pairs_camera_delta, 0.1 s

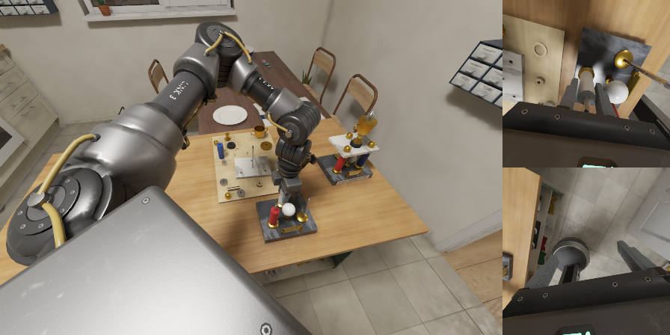R 578 211 312, 0 67 74, 76 48 -44, 110. L 109 90 653, 0 67 74, 21 73 -66, 31. Base. Head 41 48. Camera 638, 0 -67 -74

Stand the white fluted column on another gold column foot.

R: position x=+0 y=+0 z=+0 | L: position x=+0 y=+0 z=+1 rotation rx=-0.2 ry=+0.0 rz=+0.0 grip=+10 | base forward=+0 left=+0 turn_left=+0.0
